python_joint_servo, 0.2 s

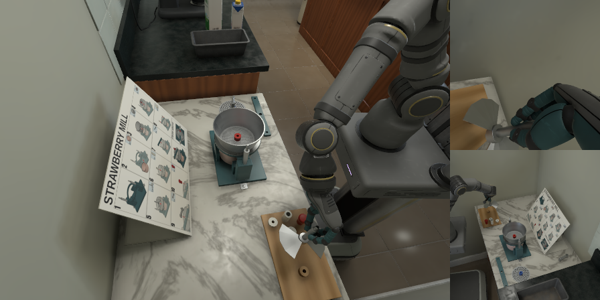R joints 7 28 43 112 40 37 -126, 361 314 180, 21 21 -96, -48 87 9, 3, tips 13 30 104, 21 44 105, 5 47 105. Torso joints 576. Base. Camera 566 455 666, -2 -60 -80, -100 0 3
arm.servo_j([0.130, 0.493, 0.749, 1.963, 0.707, 0.645, -2.196])
arm.gripper.move(0.003)
arm.move_thumb(0.013, 0.030, 0.104)
arm.move_index(0.021, 0.044, 0.105)
arm.move_middle(0.005, 0.047, 0.105)
torso.move(0.576)
base.move(0.000, 0.000, 0.000)

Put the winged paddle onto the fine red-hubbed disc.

arm.servo_j([0.273, 0.325, 0.717, 2.006, 0.784, 0.788, -2.218])
arm.gripper.move(0.000)
arm.move_thumb(0.014, 0.042, 0.100)
arm.move_index(0.018, 0.037, 0.103)
arm.move_middle(0.004, 0.040, 0.102)
